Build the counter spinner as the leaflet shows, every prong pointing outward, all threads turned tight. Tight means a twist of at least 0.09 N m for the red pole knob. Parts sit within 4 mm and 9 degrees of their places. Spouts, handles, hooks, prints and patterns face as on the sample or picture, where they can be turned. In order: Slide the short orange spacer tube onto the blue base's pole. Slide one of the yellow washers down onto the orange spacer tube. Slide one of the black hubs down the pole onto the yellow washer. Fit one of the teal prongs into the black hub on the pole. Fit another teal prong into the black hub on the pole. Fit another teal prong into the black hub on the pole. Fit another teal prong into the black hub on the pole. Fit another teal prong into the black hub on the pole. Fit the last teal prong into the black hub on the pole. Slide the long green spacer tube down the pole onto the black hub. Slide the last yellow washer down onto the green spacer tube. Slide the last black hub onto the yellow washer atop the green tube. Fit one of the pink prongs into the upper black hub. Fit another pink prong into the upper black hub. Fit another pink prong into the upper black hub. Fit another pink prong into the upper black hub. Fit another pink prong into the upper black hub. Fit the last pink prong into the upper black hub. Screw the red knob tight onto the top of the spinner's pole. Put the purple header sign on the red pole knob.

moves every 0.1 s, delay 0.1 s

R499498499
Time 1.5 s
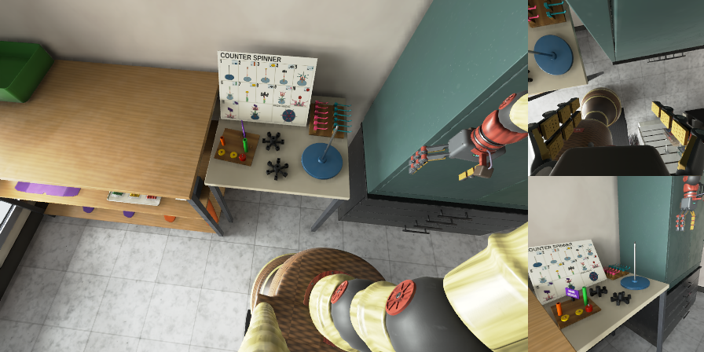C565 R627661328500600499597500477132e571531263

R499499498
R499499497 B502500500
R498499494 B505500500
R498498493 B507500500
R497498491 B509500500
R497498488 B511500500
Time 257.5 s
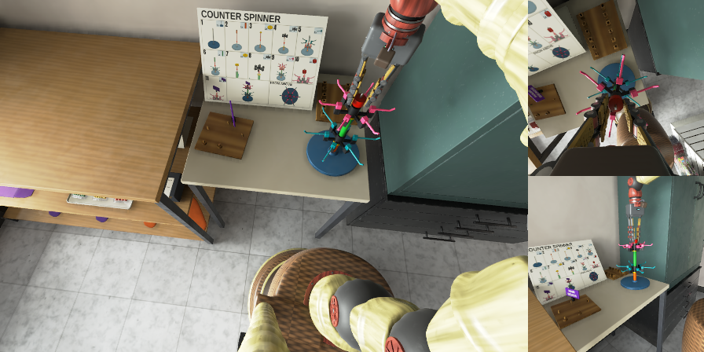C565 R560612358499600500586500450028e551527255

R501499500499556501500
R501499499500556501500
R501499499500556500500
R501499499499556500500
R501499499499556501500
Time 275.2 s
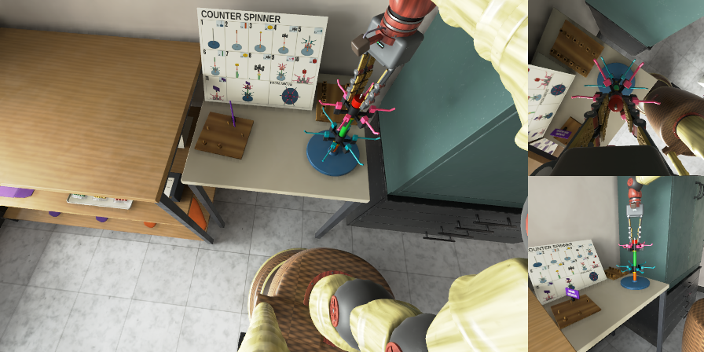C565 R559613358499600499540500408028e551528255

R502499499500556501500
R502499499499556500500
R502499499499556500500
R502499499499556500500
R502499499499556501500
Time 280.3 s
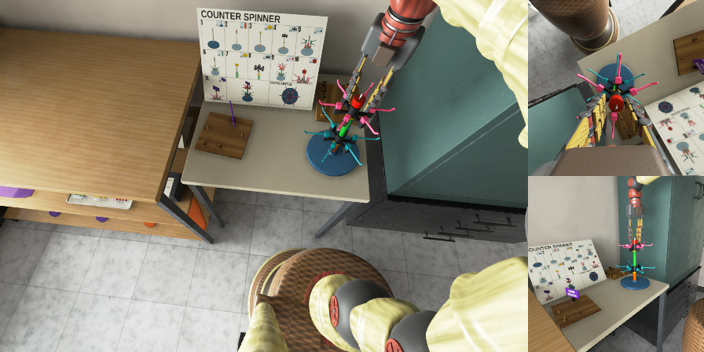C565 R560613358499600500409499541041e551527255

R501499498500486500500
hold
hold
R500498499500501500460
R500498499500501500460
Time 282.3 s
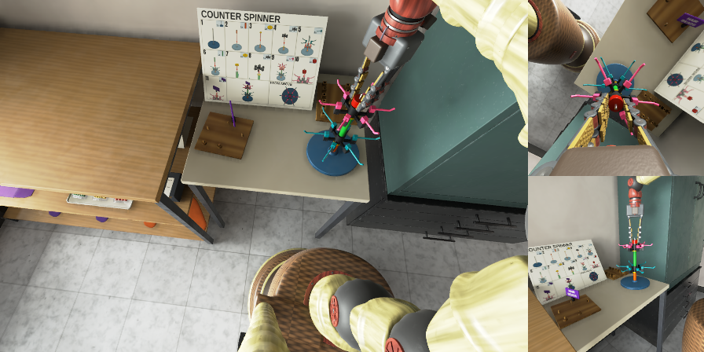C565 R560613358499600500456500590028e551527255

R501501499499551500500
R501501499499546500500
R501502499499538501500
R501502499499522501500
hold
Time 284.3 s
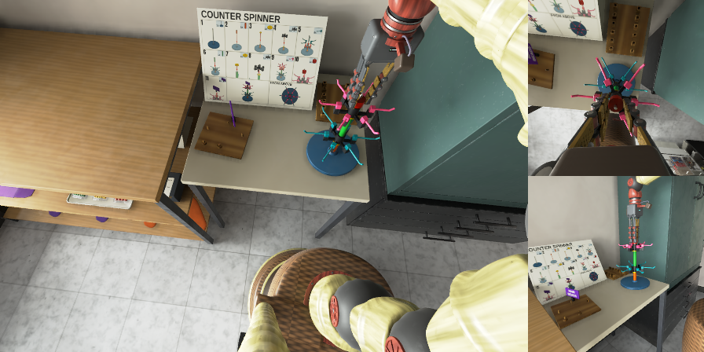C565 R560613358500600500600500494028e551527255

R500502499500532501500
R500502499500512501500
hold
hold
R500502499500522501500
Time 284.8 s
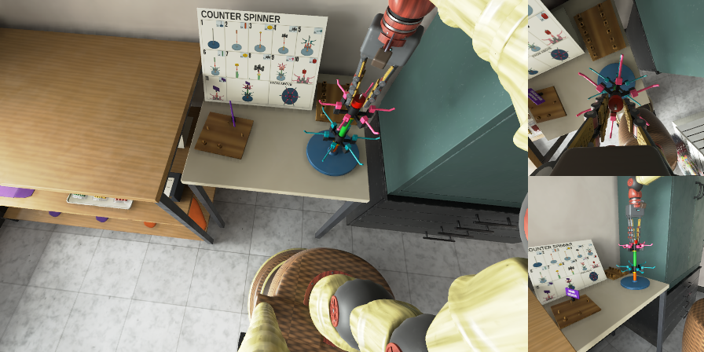C565 R559613358499600500590500456028e551528255

R500502499500545501500
R500502499500554501500
R500502499500551501500
R501502499500532501500
hold
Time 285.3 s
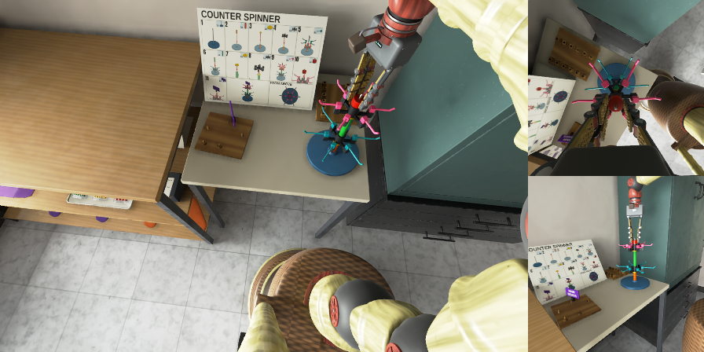C565 R559613358500600500533500406028e551528255

R501502499500502501500
hold
hold
R500502500500522500500
R500502500499545501500
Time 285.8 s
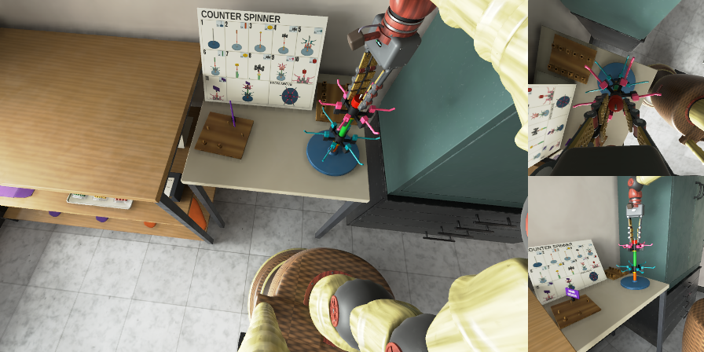C565 R560613358499600500525500403028e551528255

R501502500499554501500
R501502500499551501500
R501502499499532500500
hold
hold
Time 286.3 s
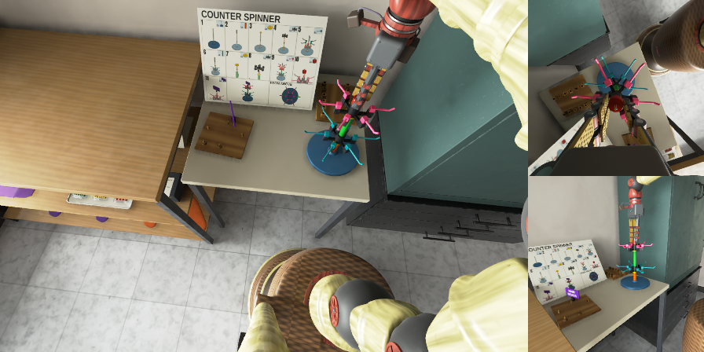C565 R560613358499600500451500413028e551528255

hold
R501502500499523501500
R501502500499546501500
R501502500499554501500
R501502499499551501500
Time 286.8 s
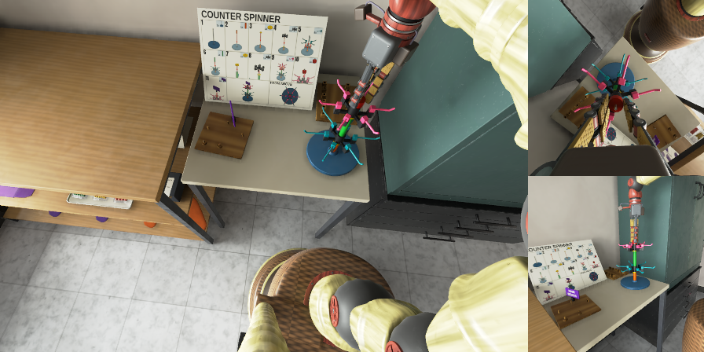C565 R560613359499600500419499442028e551528256

R501502499499532501500
R501502499500512501500
hold
hold
R501502500500500500512
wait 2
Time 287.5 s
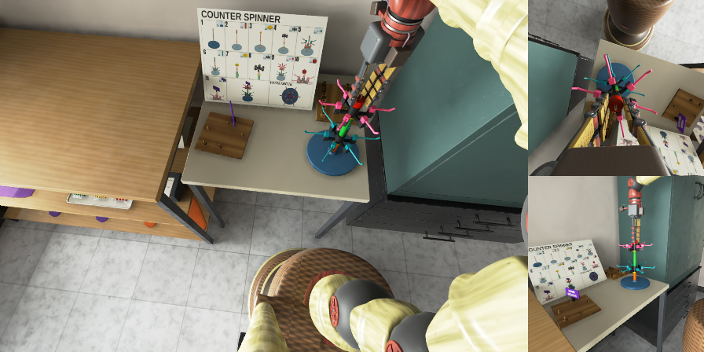C565 R560613358499600500403499477028e551528256

hold
hold
R501499498
hold
hold
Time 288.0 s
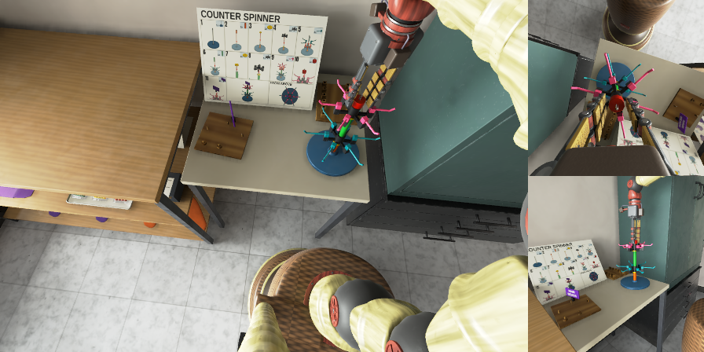C565 R560614358499600500403499477040e551528255

R500498499500498500500
R500499499500485500500
R501499499501470500500
R501498499501457500500
R501497498501450500500
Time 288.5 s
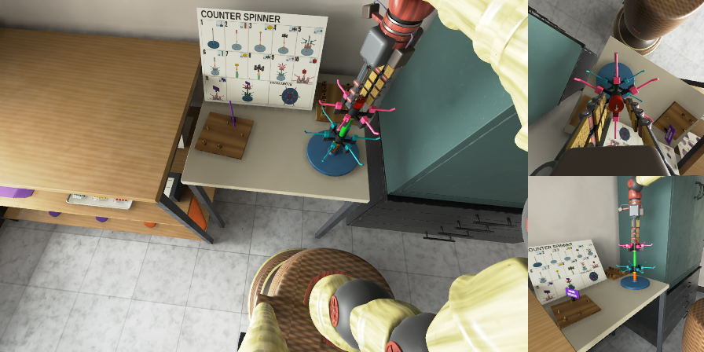C565 R560614358499600500414499449040e551528255

R501498499501448500500
R501498499501448500500
R501498499501447500500
R500498498501447500500
R500498498501447499500
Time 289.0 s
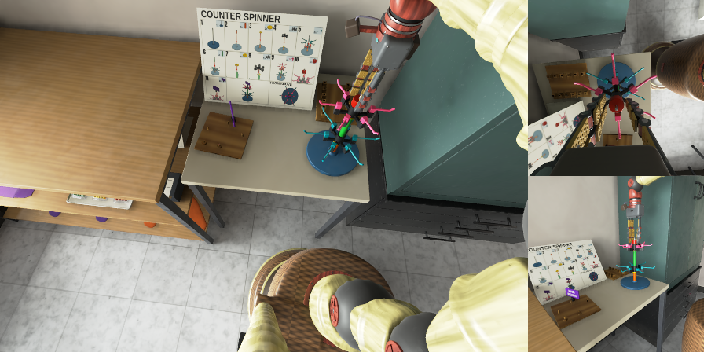C565 R560614358498600500494500400040e551528255

R501498499501447499500
R501498499501447500500
R501498499500447500500
R501498499501447500500
R501498499501447500500
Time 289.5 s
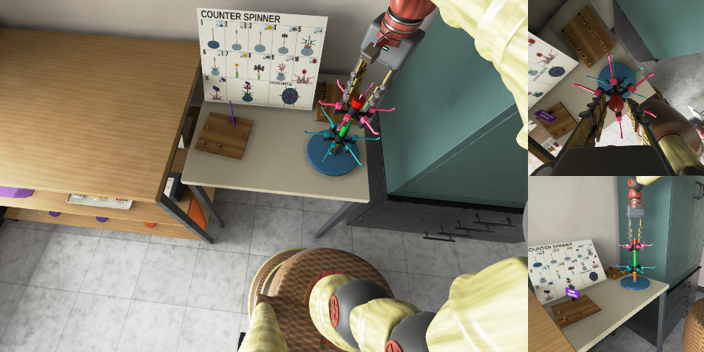C565 R559613358499600500580501440040e551528255

R501498498501447499500
R501498498501448499500
R500498499501454500500
R501498499500462500500
R501498499500478500500
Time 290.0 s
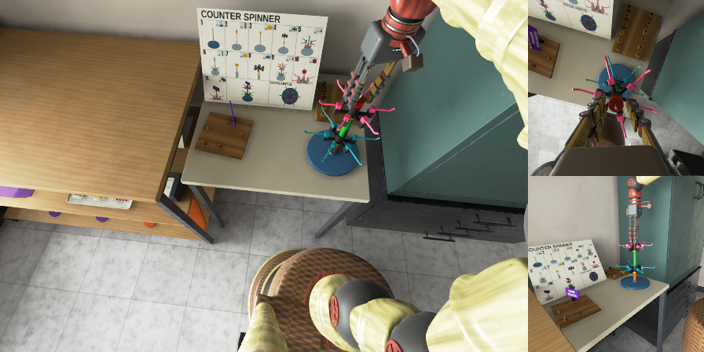C565 R559613358499600500596501527040e551527255

hold
hold
R501499498500500500460
hold
hold
hold
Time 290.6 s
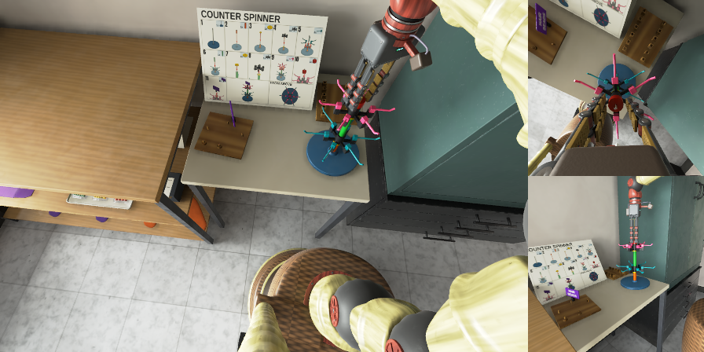C565 R560613358499600499592501540040e551527255

hold
hold
hold
hold
hold
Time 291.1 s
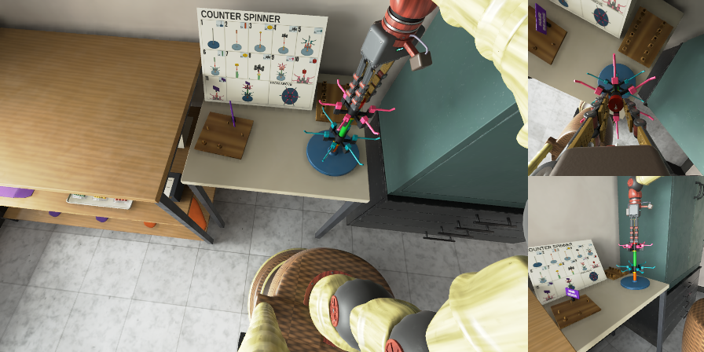C565 R560613358499600499592501539029e551527255

hold
hold
hold
R501499499500519500500
R501499499500536500500
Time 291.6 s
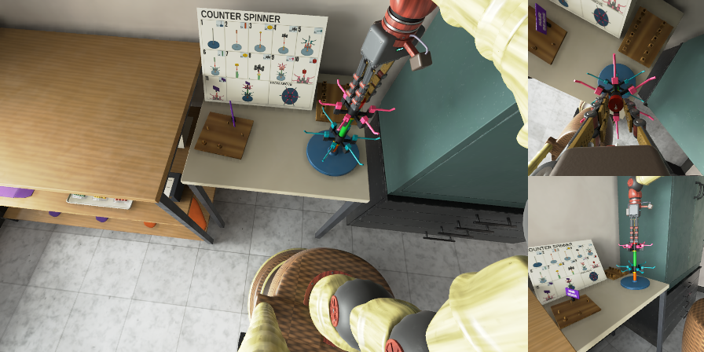C565 R560613358499600499593501537028e551527255

R501499499500529500500
hold
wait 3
R501499499500502500512
hold
hold
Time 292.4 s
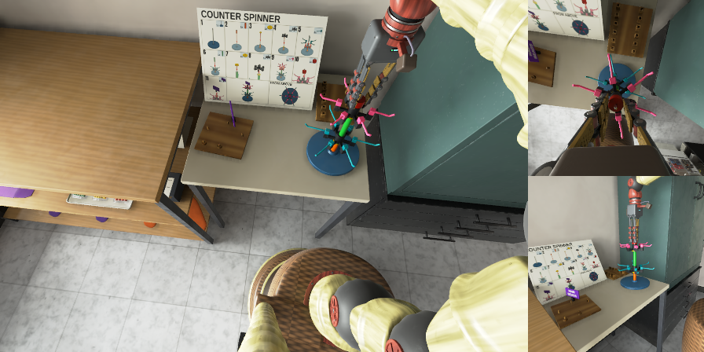C565 R560613358499600500600501507028e551527255

hold
hold
hold
hold
hold
R501497499
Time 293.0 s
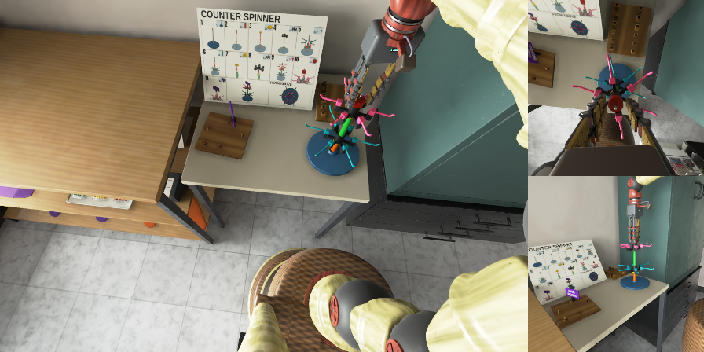C565 R560614358499600500600501505040e551527255

R501494499
R501488499
R500482499
R497477500
R493476502
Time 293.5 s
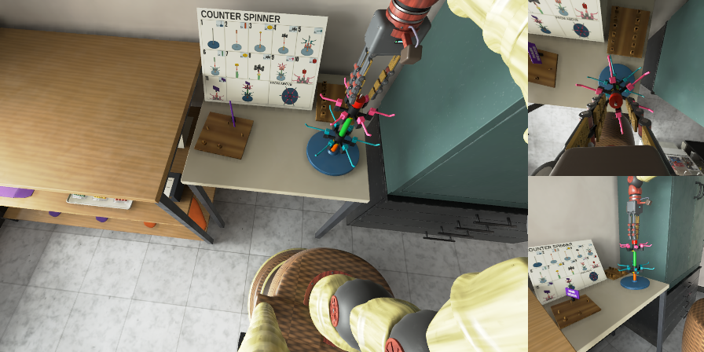C565 R559608358499600500600501505040e551527254

R481484508
R468496513501499500477
R458507517502498500500
R455514517502498500500
R455520516503498501500
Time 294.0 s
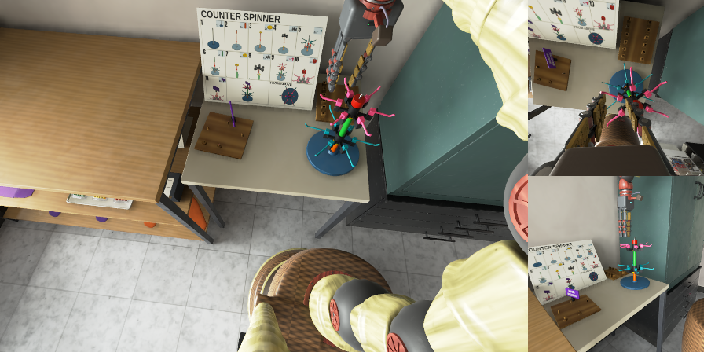C565 R544605365500600501600500507040e549527258

R456522515503498502500
R457524514504497501500
R457526515504497501500
R457528514503497501500
R458528513503498501500
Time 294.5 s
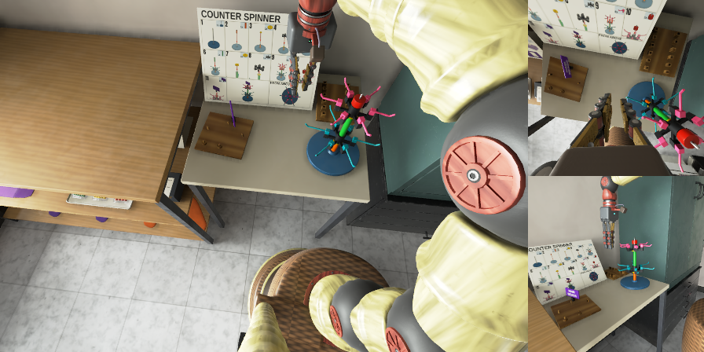C565 R520619373500600506599500512017e544530267

R459529512504498501500
R459529512504497502500
R459528513504497502500
R459528514504497501500
R459529513503497501500
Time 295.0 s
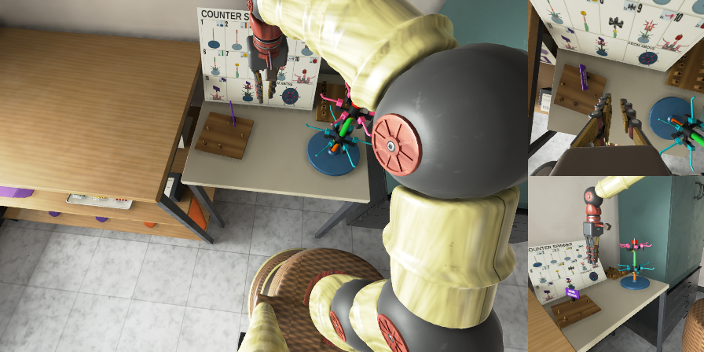C565 R498635381499599512599499516017e536535277

R458529512503498501500
R460528513503498501500
R462525512503498501500
R470521510503498501500
R478515507
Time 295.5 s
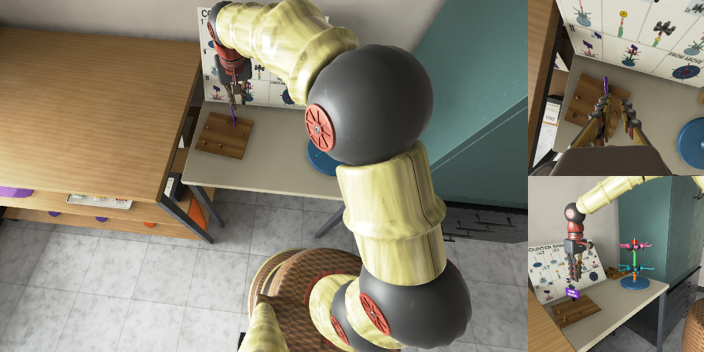C565 R476650387498599515598499520017e524544288

R488508504
R495503502
hold
R501499499500500501500
hold
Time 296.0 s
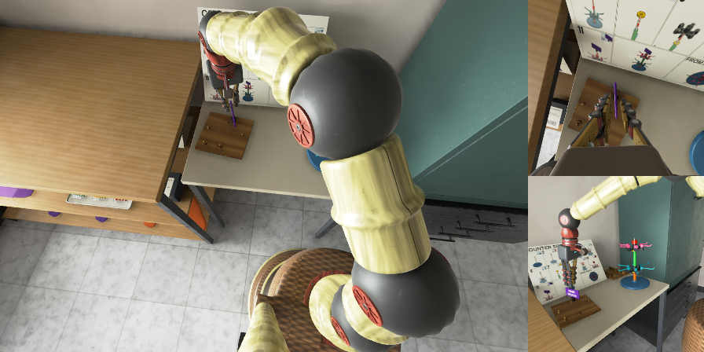C565 R472654389497599517598499521017e520547291

hold
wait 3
R501499499
R501501499
R501505498e498509504
R500510498
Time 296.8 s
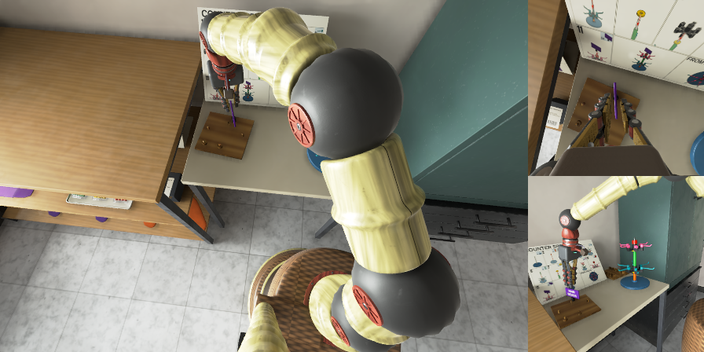C565 R472655389497599516598499521017e521547292

R500514499
R500516499
R501514499
R501510499
R501505499
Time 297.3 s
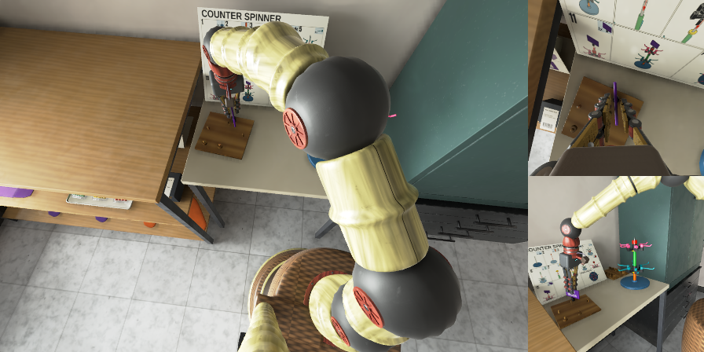C565 R472663389497599516598499521017e520551293

R501502498
hold
hold
R500498499500500500482
hold
hold
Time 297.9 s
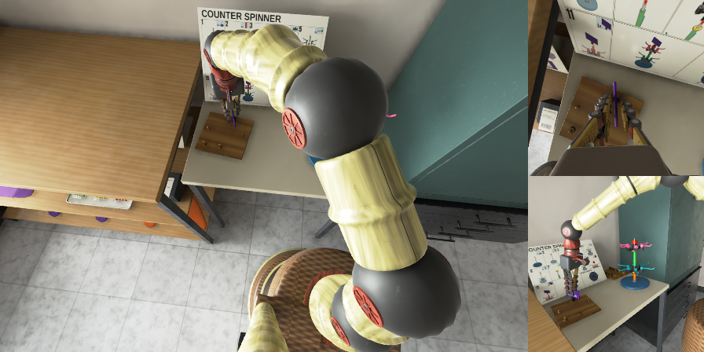C565 R472665389497599516598499521017e519551294

hold
hold
hold
R501498499
hold
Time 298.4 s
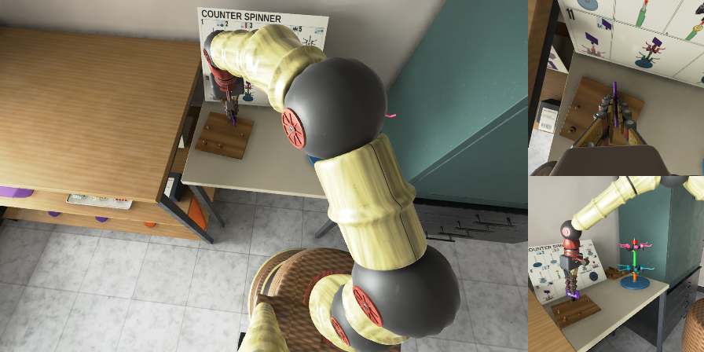C565 R472665389497599516598499521005e519551294

hold
hold
hold
hold
R501496499
R501493499
